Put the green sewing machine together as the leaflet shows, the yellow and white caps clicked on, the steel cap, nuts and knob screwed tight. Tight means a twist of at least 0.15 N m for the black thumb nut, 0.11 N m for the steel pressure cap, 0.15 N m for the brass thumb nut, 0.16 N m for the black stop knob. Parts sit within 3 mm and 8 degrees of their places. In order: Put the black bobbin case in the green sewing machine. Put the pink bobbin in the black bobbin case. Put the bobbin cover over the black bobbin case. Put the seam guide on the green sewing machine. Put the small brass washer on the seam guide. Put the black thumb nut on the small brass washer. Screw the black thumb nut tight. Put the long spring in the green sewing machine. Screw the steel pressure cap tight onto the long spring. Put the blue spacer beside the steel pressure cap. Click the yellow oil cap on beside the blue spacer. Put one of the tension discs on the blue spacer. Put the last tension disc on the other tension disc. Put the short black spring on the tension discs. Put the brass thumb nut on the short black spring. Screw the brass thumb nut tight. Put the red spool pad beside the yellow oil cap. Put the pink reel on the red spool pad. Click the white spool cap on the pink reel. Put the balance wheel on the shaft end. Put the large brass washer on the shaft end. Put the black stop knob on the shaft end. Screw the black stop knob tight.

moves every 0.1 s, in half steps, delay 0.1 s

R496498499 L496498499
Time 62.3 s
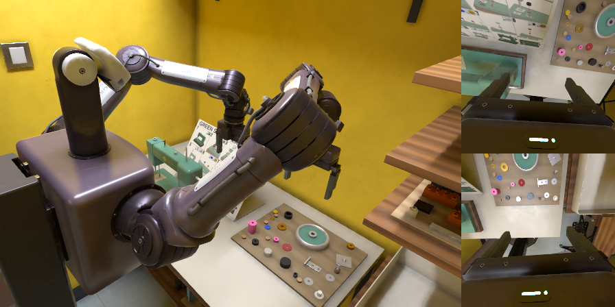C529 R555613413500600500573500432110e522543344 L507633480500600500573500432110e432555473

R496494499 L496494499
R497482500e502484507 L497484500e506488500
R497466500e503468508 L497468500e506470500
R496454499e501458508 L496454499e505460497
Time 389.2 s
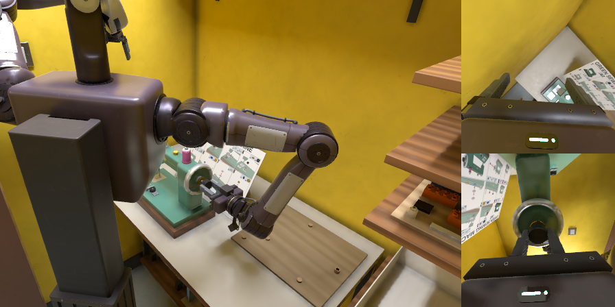C529 R486655471431500572428500431035e555582412 L385571564505592539599500489110e343519474

R495498504
R492498505
R492498505
R491498506
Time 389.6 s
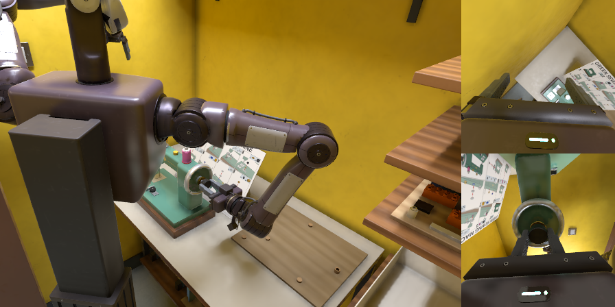C529 R485655472431500572428500431035e555582412 L386571564505592539599500489110e343519474

R490498505496500507500
R493498503469500534500
R497498501440500564500
R497498501428500575500
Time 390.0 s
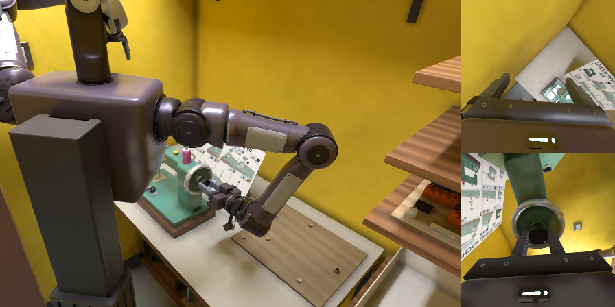C529 R484655473431499572430476433035e555583412 L386571564505592539599500489110e343519474

R497498501430500572500
R497498501457500546500
hold
hold
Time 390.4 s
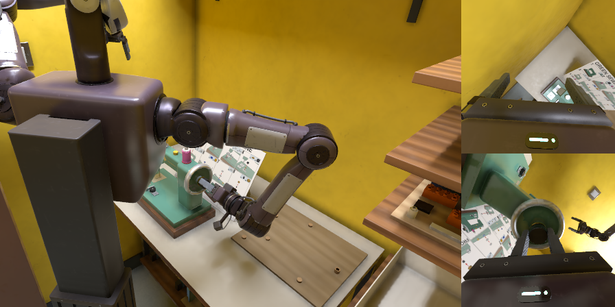C529 R484655473431499572451427453035e555583412 L386571564505592539599500489110e343519474

R497498501500500500500
hold
hold
hold
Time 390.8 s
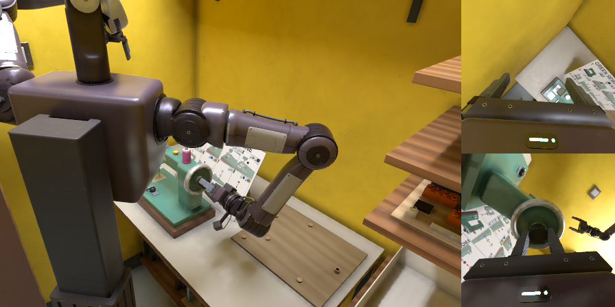C529 R484655473431499572451426453035e555583412 L386571564505592539599500489110e343519474

hold
hold
hold
hold
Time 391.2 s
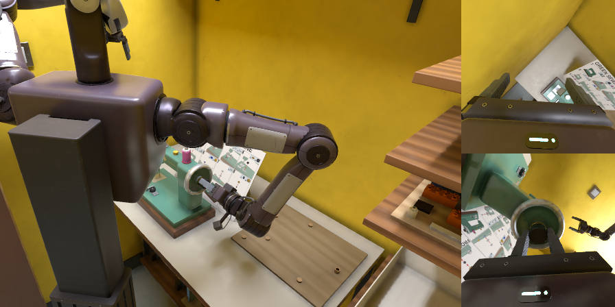C529 R484655473431499572451426453035e555583412 L386571564505592539599500489110e343519474

R497498501500500500510
R497498501500500500508
hold
R497498501501500498500
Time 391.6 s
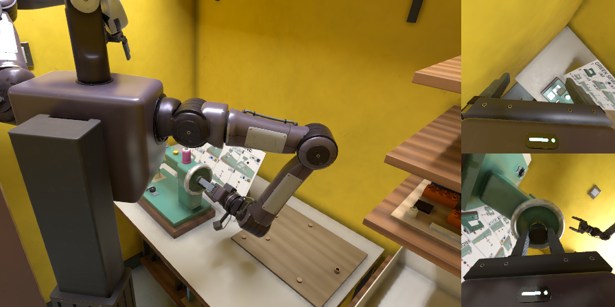C529 R484655473431499572452426453044e555583412 L386571564505592539599500489110e343519474

R497500498
R498506496
R499512494
R504502500
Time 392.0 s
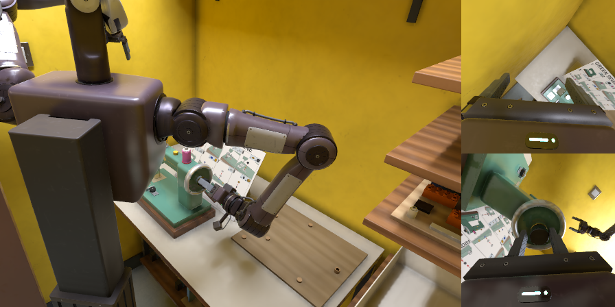C529 R484656473431499572451426453043e555584412 L385571564505592539599500489110e343519474

R512488510
R519484519
R524486522
R525500523
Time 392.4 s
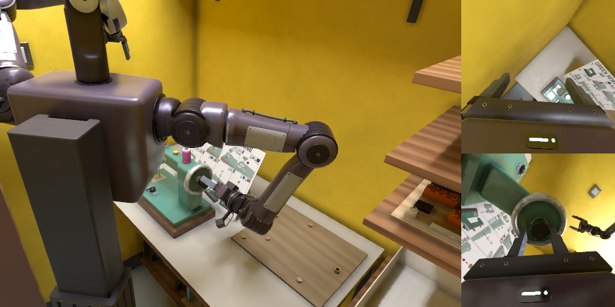C529 R486654475431499572452426453044e555582412 L385571564505592539599499489110e343519474

R525514523
R520526517
R512532510
R502532501
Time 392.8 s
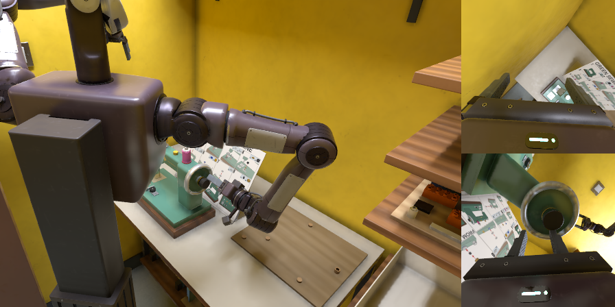C529 R492657480431499572452426453043e555583413 L386571564504592538599500489110e343519474

R493532493
R484530485
R478524479499500497500
R475520477
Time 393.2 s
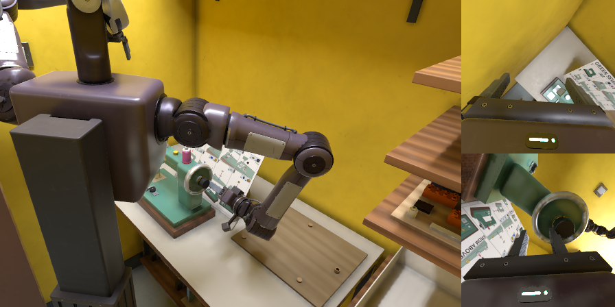C529 R490664479431500573451426453042e554590413 L386571564505592539599500489110e343519474

R473516476
R471504474
R471492474
R475478477
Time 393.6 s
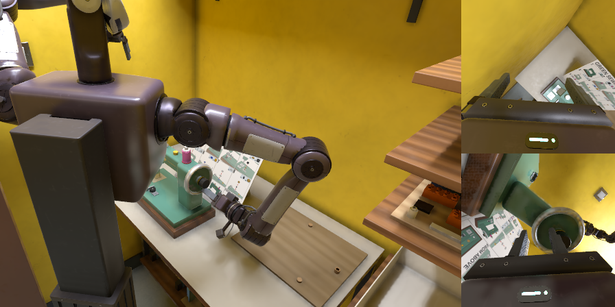C529 R485666474431501573450426454042e554592412 L386571564505592538599500489110e343519474

R479470482
R489466491
R498464499
R508468510
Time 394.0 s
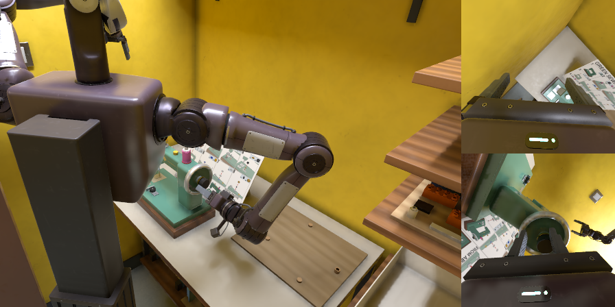C529 R482661471431501572450427453043e554589412 L385571564505592539599499489110e343519474

R516472515
R519476519
R520478520
R522486521
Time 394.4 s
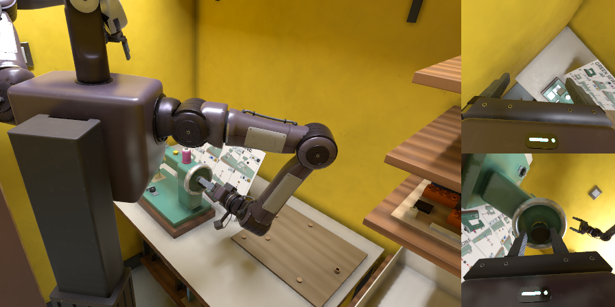C529 R486654475431500572451427453044e555581412 L385571564505592539599500489110e343519474

R525498523
R525512523
R521524518
R512532510
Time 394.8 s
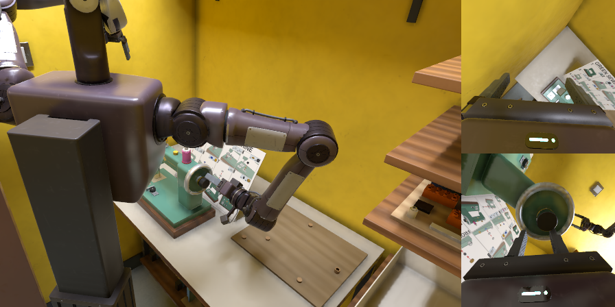C529 R490654479431499572451427453043e555581412 L385571564505592539599500489110e343519474

R504534505
R494532494
R484530485
R478528479
